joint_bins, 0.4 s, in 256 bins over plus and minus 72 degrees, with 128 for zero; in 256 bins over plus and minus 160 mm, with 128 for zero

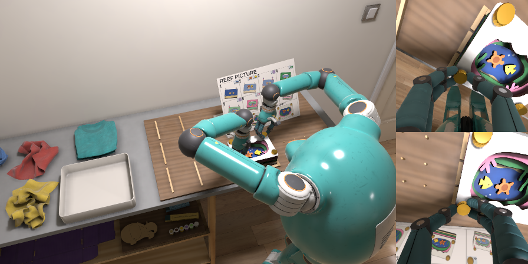R joints 73 58 -55 122 84 -97 2, 381 -155 100, -2 1 -100, 25 97 1, 16, tips 0 -16 144, 12 17 146, -12 17 146. L joints 109 44 -93 116 -85 71 1, 367 41 99, 0 1 -100, -1 -100 -1, 15, tips 0 16 145, 12 -16 147, -12 -17 147. Torso joints 468. Base. Camera -181 785 1174, 52 -48 -71, -70 -71 -4

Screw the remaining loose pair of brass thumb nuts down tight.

125 126 132 129 126 125 218 2 128 128 128 128 128 128 128 128 128 126 129 131 130 126 130 40 2 128 128 128 128 128 128 128 128 128 128 128 128 128
